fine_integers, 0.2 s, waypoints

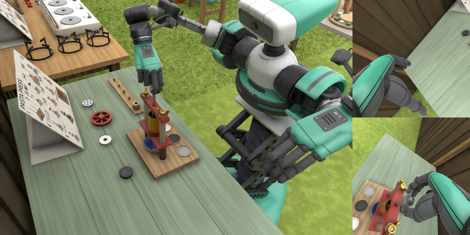R 511 -91 1073, 1 -1 -100, 18 98 -1, 29, tips 15 25 124, 24 69 125, 7 70 125, -10 40 66, -22 39 59. L 459 397 1185, 0 0 -100, -95 30 0, 96, tips 15 12 123, 21 -106 124, 4 -106 125, -13 -107 122, -28 -104 102. Base. Camera 836 561 1592, -40 -63 -67, -86 51 3
51060,-9081,107332,2763,31226,-184,2943,1519,2478,12429,2384,6871,12507,663,6970,12482,-1013,4041,6575,-2168,3937,5944,45879,39741,118532,18555,-25336,21,9600,1507,1202,12308,2108,-10567,12423,399,-10621,12530,-1253,-10690,12154,-2813,-10438,10222,0,0,0

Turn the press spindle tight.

51039,-8949,107283,-5351,30971,-90,2305,1517,2864,12429,2384,6483,12506,659,6581,12482,-1015,4042,6579,-2116,3946,5936,45886,39796,118512,18551,-25333,28,9600,1506,1202,12308,2108,-10567,12423,399,-10621,12530,-1253,-10690,12154,-2813,-10438,10222,2,-1,0
